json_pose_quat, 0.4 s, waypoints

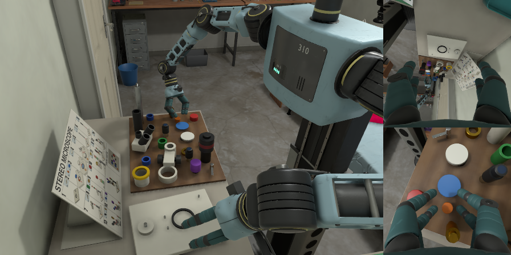R 264 -517 67, -8 50 -86, 99 17 0, 36, tips 19 -26 131, 19 26 131, -19 26 131, -19 -27 131. L 443 273 348, 6 -54 -84, 99 12 0, 112, tips 19 66 131, 19 -66 131, -19 -66 131, -19 66 131. Base. Camera 623 567 811, -29 -75 -59, -93 36 1
{"right": {"position": [0.264, -0.517, 0.067], "rotation": [0.199, -0.622, -0.738, -0.170], "gripper": 0.036, "thumb": [0.019, -0.026, 0.131], "index": [0.019, 0.026, 0.131], "middle": [-0.019, 0.026, 0.131], "ring": [-0.019, -0.027, 0.131]}, "left": {"position": [0.443, 0.273, 0.348], "rotation": [0.212, 0.637, 0.716, -0.190], "gripper": 0.112, "thumb": [0.019, 0.066, 0.131], "index": [0.019, -0.066, 0.131], "middle": [-0.019, -0.066, 0.131], "ring": [-0.019, 0.066, 0.131]}, "base": [0.000, 0.000, 0.000]}

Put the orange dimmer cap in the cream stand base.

{"right": {"position": [0.264, -0.517, 0.040], "rotation": [0.198, -0.620, -0.741, -0.166], "index": [0.019, 0.027, 0.131], "middle": [-0.019, 0.027, 0.131]}, "left": {"position": [0.444, 0.273, 0.348], "rotation": [0.212, 0.637, 0.716, -0.191]}}
